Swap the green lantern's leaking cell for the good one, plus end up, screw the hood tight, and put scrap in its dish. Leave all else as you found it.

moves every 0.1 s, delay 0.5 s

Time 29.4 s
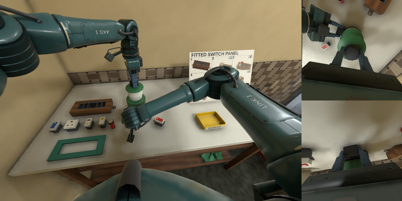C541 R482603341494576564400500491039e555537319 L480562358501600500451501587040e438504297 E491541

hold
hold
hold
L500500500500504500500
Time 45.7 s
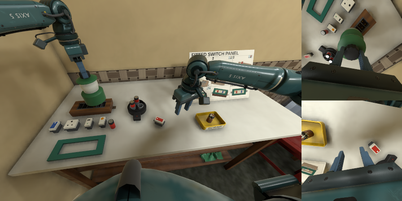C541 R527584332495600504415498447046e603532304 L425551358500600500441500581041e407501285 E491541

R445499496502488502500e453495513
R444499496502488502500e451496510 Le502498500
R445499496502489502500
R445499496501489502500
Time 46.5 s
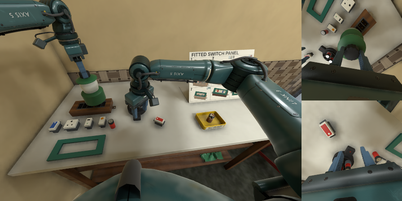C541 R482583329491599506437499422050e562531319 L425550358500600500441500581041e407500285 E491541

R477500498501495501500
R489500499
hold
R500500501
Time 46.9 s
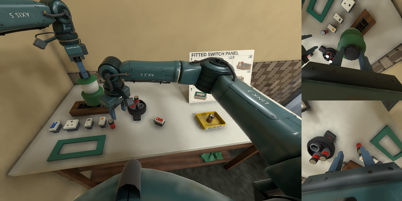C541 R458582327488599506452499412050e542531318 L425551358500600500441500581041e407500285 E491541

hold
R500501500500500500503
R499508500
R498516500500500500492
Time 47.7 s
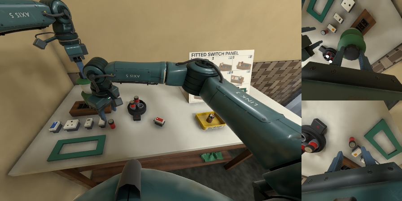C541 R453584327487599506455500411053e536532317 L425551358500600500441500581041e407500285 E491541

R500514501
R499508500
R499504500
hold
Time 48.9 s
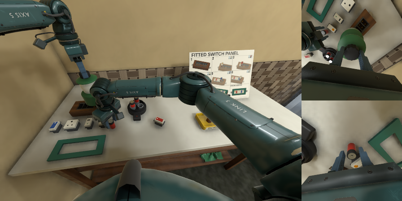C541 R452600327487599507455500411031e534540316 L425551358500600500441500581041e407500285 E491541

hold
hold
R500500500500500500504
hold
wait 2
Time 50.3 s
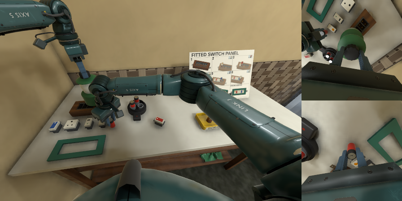C541 R452594327487599507455500411025e534536316 L425551358500600500441500581041e407500285 E491541

R539485533499510500500
R541491534500510499500
R537501531500509499500
R532508527500508500500
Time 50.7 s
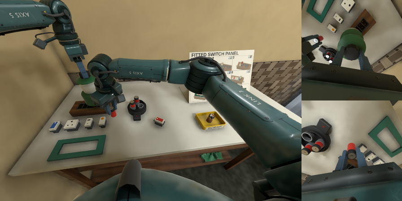C541 R459578333487599508448500414025e543528318 L425551358500600500441500581041e407500285 E491541

R523513519500506500500
R514513511501504500500
R506508504
R502502501500501500500
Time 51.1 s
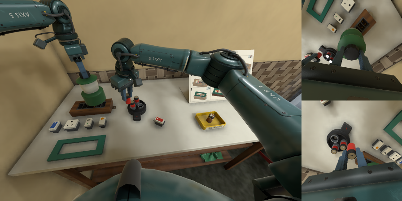C541 R478573349489599509435500424025e555527319 L425551358500600500441500581041e407500285 E491541

hold
hold
R499505501
R499511502
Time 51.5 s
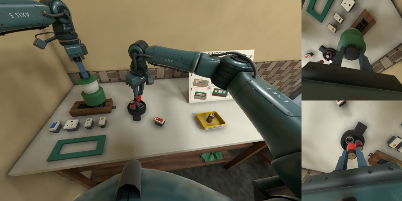C541 R485578355489599510431500428025e560529319 L425551358500600500441500581041e407500285 E491541

R499516502500500499500
R499517501
R500516500
R501512500
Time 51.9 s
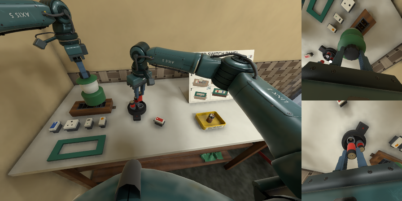C541 R485578355489599510430500428025e560530319 L425551358500600500441500581041e407500285 E491541

R501506500
R500502500
hold
hold
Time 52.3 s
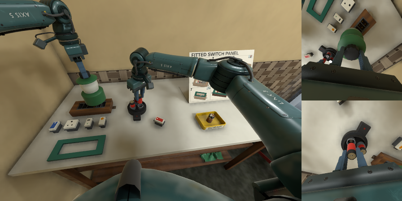C541 R485586356490599510430500428025e559533319 L425551358500600500441500581041e407500285 E491541

R500501499
R500502499
R500505500
R500507500
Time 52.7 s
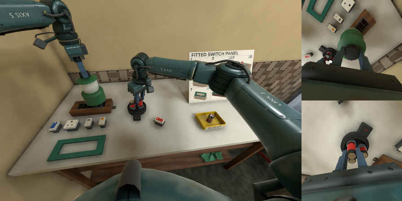C541 R485587356490599510430500428025e559534319 L425551358500600500441500581041e407500285 E491541

R500509500
R500509500
R500508500
R500506500
R500504500
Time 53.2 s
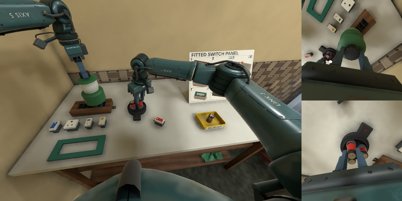C541 R485589356490599510430500428025e559535319 L425551358500600500441500581041e407500285 E491541

hold
hold
R500501500500500500517
hold
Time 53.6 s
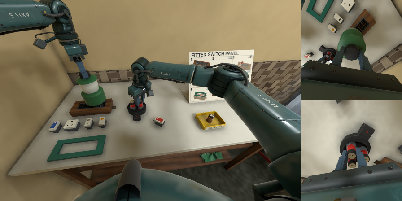C541 R485593356490599510430500428025e559537319 L425551358500600500441500581041e407500285 E491541

hold
hold
hold
hold
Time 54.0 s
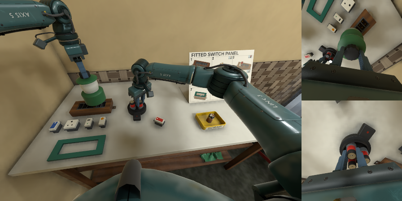C541 R485593356490599510430500428030e559537319 L425551358500600500441500581041e407500285 E491541

R500495500 L504498500
R500487500 L510494500
R500477498501501501500 L520489500
R500468495502502501500 L529485500
R498471486506509504506 L538485500
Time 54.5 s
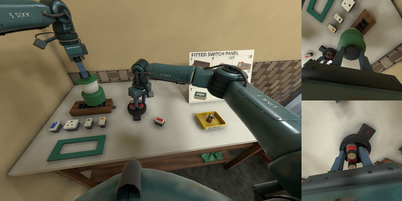C541 R485593356490599510430500428042e559537319 L425551358500600500441500581041e407500285 E491541

R495486471513518507500 L543487500
R494500460518525510507 L547491500
R494505455519527512500 L549495501
R495510461519527511508 L549499501
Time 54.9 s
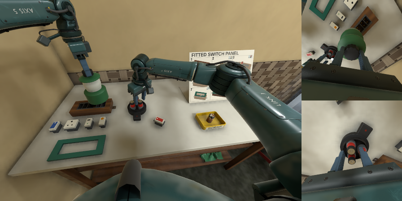C541 R485584355489599511429501429042e560532319 L433547358500600500441500581041e411498286 E491541

R497519473519526509500 L550501501500500500500
R499523486516522507504 L548502500
R501520496512516505500 L542504501
R501514499507510503500 L534506501
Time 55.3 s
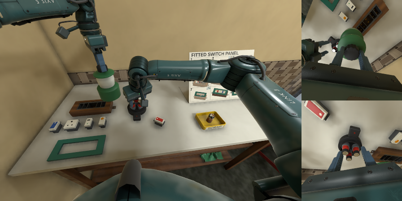C541 R483582340485591538410503456053e567530319 L453543358500600500441500581041e423496290 E491541

R500507500503504501500 L524506500
L514504500
L506502500
hold
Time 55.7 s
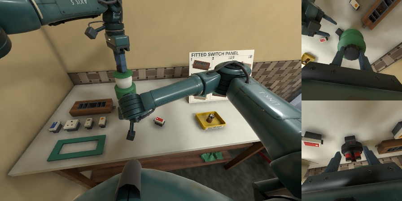C541 R482590332492578562401500487065e558535319 L473544358500600500441500581041e437498294 E491541

hold
hold
R500505505500501500497 L499505499
R500512511500501499493 L499512499
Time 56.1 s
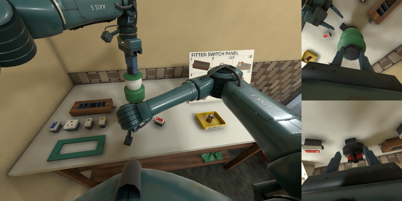C541 R482592332494576565400500491065e556536319 L480546358500600500441500581041e442499295 E491541

R499518515 L499518500
R499520516499500500500 L499519500
R499518514 L500517499
R499514511 L500514499
R499509507 L500509500
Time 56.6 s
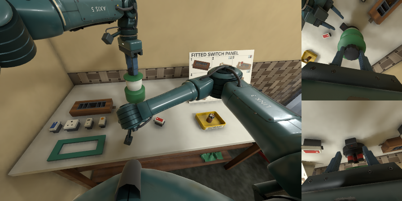C541 R482594335495576565400500492058e556537319 L480549358500600500441500581041e440500295 E491541

R500505505500500500503 L500505500
R500502502 L500502500
R500501501500500500495
R500500500500500500470
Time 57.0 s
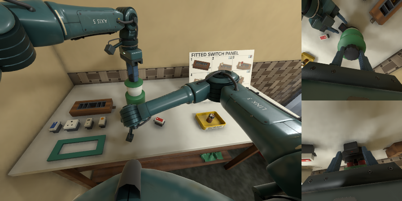C541 R482603341495577564400500492058e556541319 L480557358500600500441500581041e438502296 E491541

hold
hold
hold
hold
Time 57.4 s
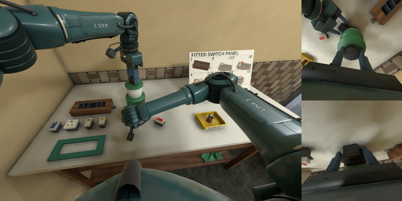C541 R482603342495577564400500492060e556542319 L480558358500600500441500581041e438503296 E491541

hold
hold
hold
L501501500
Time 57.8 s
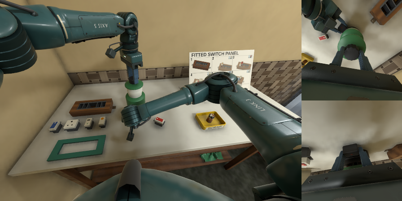C541 R482603342495577564400500492040e556542319 L480558358500600500441500581041e438503296 E491541

L501503499
L501505499
L500505500
L500506500
L500506500
L500505500
L500503500
hold
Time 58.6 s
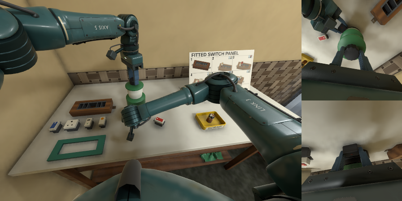C541 R482603342495577564400500492040e556542319 L481560358500600500441500581041e438503296 E491541

hold
L500502499500523501500
L500502499500545501500
L500502499500554500500
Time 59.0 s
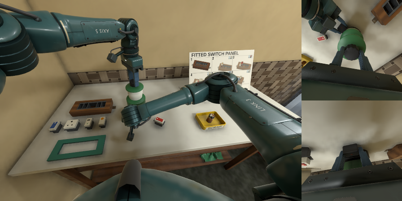C541 R482604342495577564400500492040e556542319 L480562358500600500441500581041e437504297 E491541

L500502499500555500500e497503501
L500502499500555500500
L500502499500555500500
L499502499500556500500
L499502499500556500500
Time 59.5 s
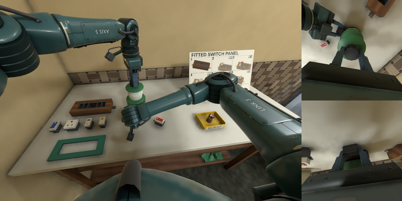C541 R482604342495577564400500492040e556542319 L480562358500600500479500598041e436506297 E491541

L499502499500555500500
R500500500 L499502500500555500500
L499502500500555500500
L499502500499556500500
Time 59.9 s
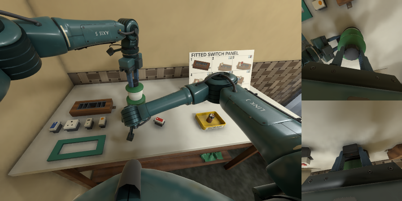C541 R482604342495577564400500492040e556542319 L480562358500600500557500582041e435508298 E491541

L499502500499555500500
L499502500500555500500
L499502500500555500500
L499502501499555500500
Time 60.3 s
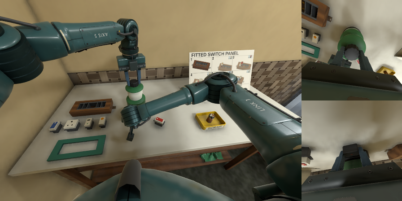C541 R482604342495577564400501492040e556542319 L480562358500600501600500505041e434510299 E491541

L499502501499555500500e502502501
L499502501500556500500
L499502501500555500500
L499502501500554500500
